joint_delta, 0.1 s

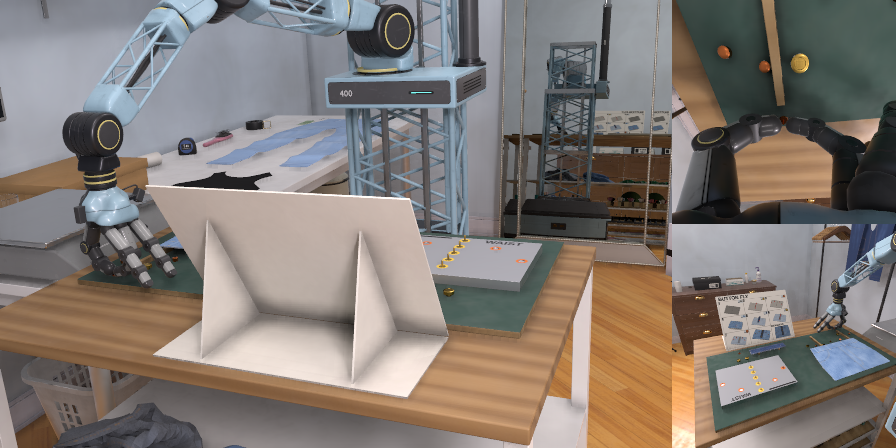R joints 25 71 20 59 -23 53 -86, 897 -245 26, 0 0 -100, 14 99 0, 4, tips 0 -15 158, 30 125 157, 0 12 161, -30 124 157. Torso joints 580. Base. Camera 1952 777 520, -86 -43 -29, -43 90 -7

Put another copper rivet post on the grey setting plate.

R501494501503501504500496t500503497i500493506m500493495r500493506 B500500500
